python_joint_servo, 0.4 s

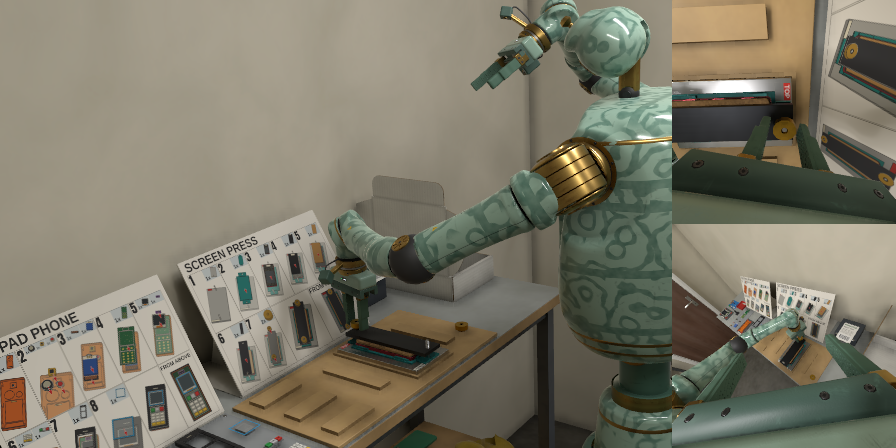R joints 105 39 -50 126 -116 92 24, 368 -36 1406, 47 68 -56, 74 -65 -17, 110. L joints 60 24 -58 63 91 -108 -39, 557 221 918, -1 -1 -100, 97 -25 0, 37. Torso joints 418. Base. Camera -635 1601 1705, 64 -71 -29, -76 -64 -8
right.servo_j([1.828, 0.674, -0.880, 2.199, -2.032, 1.600, 0.424])
right.gripper.move(0.110)
left.servo_j([1.047, 0.422, -1.018, 1.099, 1.591, -1.892, -0.686])
left.gripper.move(0.037)
torso.move(0.418)
base.move(0.000, 0.000, 0.000)

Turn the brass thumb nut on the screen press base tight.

left.servo_j([1.046, 0.424, -1.017, 1.102, 1.591, -1.888, 0.202])
